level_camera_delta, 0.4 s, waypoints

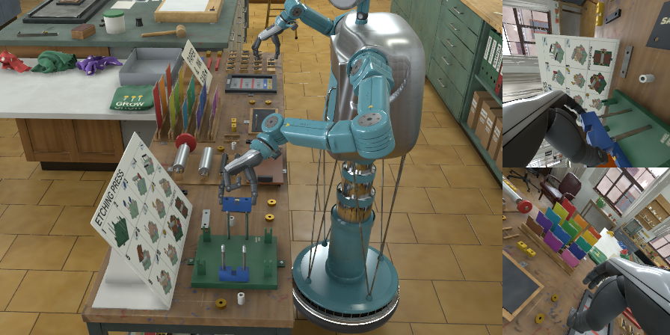R 66 739 2052, 0 100 0, -100 0 3, 60, tips 15 10 124, 21 84 125, 4 85 125. L -37 805 1121, -2 71 -70, 100 -1 -4, 47, tips 16 -4 125, 15 -89 126, 6 -45 63. Base. Camera 949, 0 53 85, 100 0 0

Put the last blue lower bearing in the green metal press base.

Rt500500500i500500500m500500500 L500552500500500500485t501471497i502528498m500500500 B500500500
